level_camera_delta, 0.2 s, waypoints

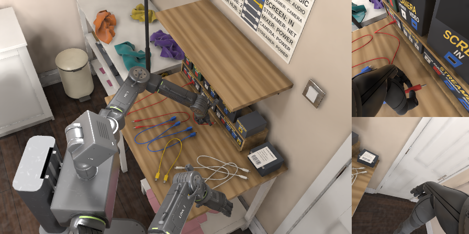R 168 1057 463, 0 100 0, 100 0 -3, 81, tips 13 -10 103, 18 89 104, 3 90 105, -11 90 102, -24 88 86. L 222 1330 1010, 52 79 -31, 33 -53 -78, 2, tips 15 -28 91, 16 -46 92, 6 -38 53, -9 -36 47, -18 -35 43. Base. Camera 1395, 3 78 62, 100 -4 0

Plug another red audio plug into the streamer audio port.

R500500500 L507507508494483499498t500495498i501504498m500500500r500500500l501501501 B500500500
